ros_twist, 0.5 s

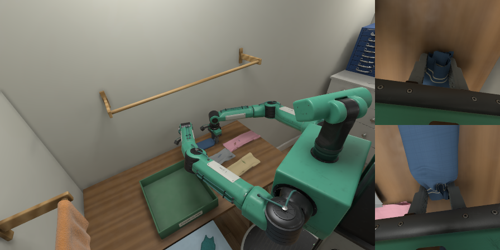R 691 -189 794, 1 1 -100, 95 -31 0, 33. L 765 3 793, 1 0 -100, 95 -31 0, 36. Base. Camera 29 605 1730, 61 -52 -60, -71 -69 -13

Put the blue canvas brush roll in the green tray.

right_twist: {linear: {x: 0.000, y: 0.000, z: -0.002}, angular: {x: 0.00, y: 0.00, z: 0.00}}
right_gripper: {position: 0.020}
left_twist: {linear: {x: 0.000, y: 0.001, z: 0.000}, angular: {x: 0.00, y: 0.00, z: 0.00}}
left_gripper: {position: 0.026}
cmd_vel: {linear: {x: 0.000, y: 0.000}, angular: {z: 0.000}}
